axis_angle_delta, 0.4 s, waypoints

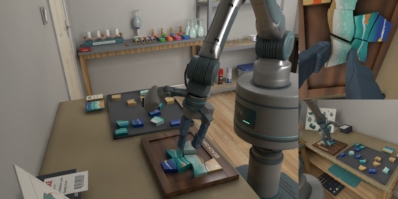R 580 250 54, 25 -5 -97, 95 -16 26, 31. Base. Camera 856 878 515, -25 -88 -40, -95 30 -8

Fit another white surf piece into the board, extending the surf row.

position: 0.2 0.2 -1.0; rotation: 0.01 0.14 -0.99 0.1; gripper: 2.7
base: 0.0 0.0 0.0
